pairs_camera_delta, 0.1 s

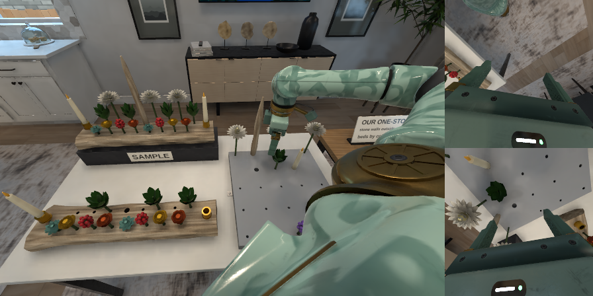R 176 -23 602, 0 72 70, -26 67 -69, 98. L -500 329 86, 0 72 70, -73 48 -49, 110. Base. Head -43 44. Camera 605, 0 -72 -70

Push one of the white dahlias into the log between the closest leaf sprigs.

R: position x=+35 y=-32 z=+27 rotation rx=+0.0 ry=+3.2 rz=+3.1 | L: position x=+0 y=+0 z=+0 | base forward=+0 left=+0 turn_left=+0.0 | head pan=+0.1 tilt=+0.0
